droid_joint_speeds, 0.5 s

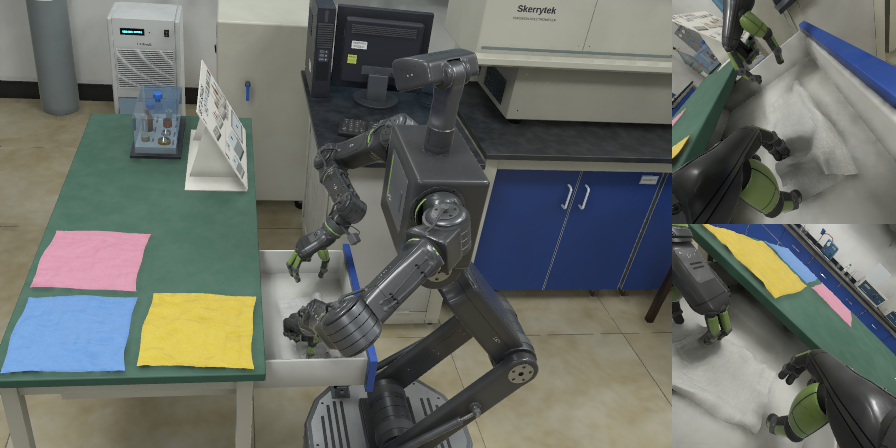R joints 37 45 -89 143 2 -94 84, 273 -106 774, -1 0 -100, 99 13 -1, 50, tips 15 14 124, 24 80 125, 6 80 126, -10 40 66, -21 39 60. L joints 76 45 -129 118 29 -20 33, 298 92 699, 1 -1 -100, -24 97 -1, 50, tips 15 -14 125, 24 -79 125, 6 -79 125, -10 -41 66, -21 -39 59. Torso joints 382. Base. Camera 494 1369 1918, -16 -82 -55, -99 13 9

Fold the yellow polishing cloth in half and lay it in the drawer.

[0.02, 0.00, 0.02, -0.01, 0.03, 0.01, -0.01, 0.32, 0.000, -0.016, 0.000, 0.000, 0.017, 0.000, 0.000, 0.016, 0.000, 0.000, 0.000, 0.000, 0.000, 0.000, 0.000, 0.11, 0.03, -0.04, 0.09, 0.07, -0.02, -0.02, 0.46, 0.000, 0.000, 0.000, 0.000, 0.000, 0.000, 0.000, 0.000, 0.000, 0.000, 0.000, 0.000, 0.000, 0.000, 0.000, 0.000, 0.000, 0.000, 0.000]
